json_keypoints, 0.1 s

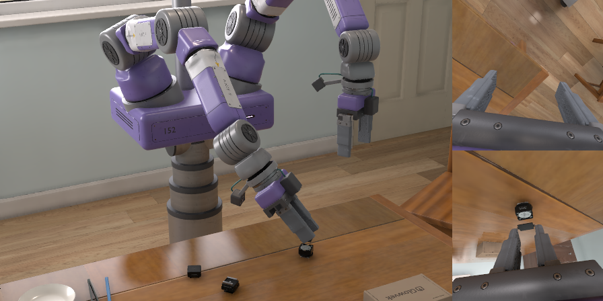R 682 -34 56, 45 46 -77, -72 70 0, 25. L 512 189 142, 0 0 -100, -50 87 0, 94. Camera 1715 -679 691, -85 39 -36, 42 91 -2
{"right": {"points": [628.6, -89.9, 148.0, 698.6, -50.3, 56.1, 666.0, -18.6, 56.1]}, "left": {"points": [512.4, 189.1, 262.4, 483.4, 238.9, 142.6, 540.4, 140.1, 142.1]}}

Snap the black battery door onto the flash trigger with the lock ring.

{"right": {"points": [627.1, -90.5, 139.2, 696.5, -50.1, 47.4, 665.2, -19.8, 47.4]}, "left": {"points": [512.4, 189.3, 262.4, 483.4, 239.0, 142.7, 540.3, 140.3, 142.2]}}
